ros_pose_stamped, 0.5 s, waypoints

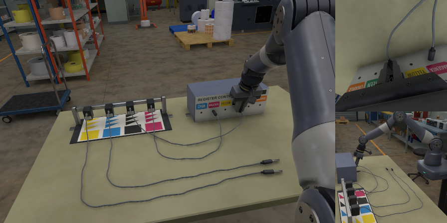R 683 -163 60, 30 0 -95, 0 100 0, 12. Base. Camera -52 247 545, 85 -11 -52, -16 -99 -5
pose: {position: {x: 0.6828, y: -0.1632, z: 0.0596}, orientation: {x: -0.001, y: 0.988, z: 0.002, w: 0.153}}
gripper: {position: 0.0121}
base: {forward: 0.0000, left: 0.0000, turn_left: 0.000}

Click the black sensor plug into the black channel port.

pose: {position: {x: 0.6820, y: -0.1632, z: 0.0597}, orientation: {x: -0.001, y: 0.988, z: 0.002, w: 0.157}}
gripper: {position: 0.0321}
base: {forward: -0.0001, left: 0.0000, turn_left: 0.000}
